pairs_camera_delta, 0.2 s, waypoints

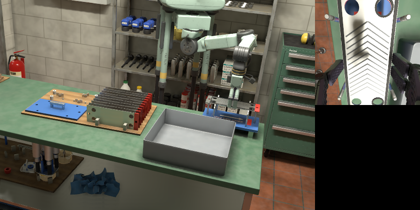R 373 -16 1844, -7 91 42, -28 38 -88, 89. Base. Camera 870, 7 -91 -42

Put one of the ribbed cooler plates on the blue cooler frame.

position x=-2 y=+10 z=+5 rotation rx=+0.1 ry=-0.1 rz=-0.3 grip=-10 | base forward=+0 left=+0 turn_left=+0.0
